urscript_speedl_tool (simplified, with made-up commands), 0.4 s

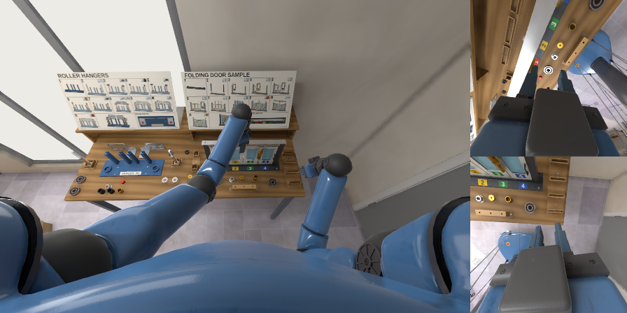R 315 664 342, 0 92 39, 96 -10 25, 26. L 23 681 483, -1 100 1, 31 1 -95, 42. Base. Head 0 58. Camera 956, 0 85 53, 100 0 0

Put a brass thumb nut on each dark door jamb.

right: speedl(in_tool([0.000, 0.000, 0.000, 0.00, 0.00, 0.00]), a=5)
right: rq_move(185)
left: speedl(in_tool([-0.193, -0.009, 0.114, 0.00, 0.00, -0.84]), a=5)
left: rq_move(140)
set_base([0.000, 0.000, 0.000])
set_head([0.00, 0.00])
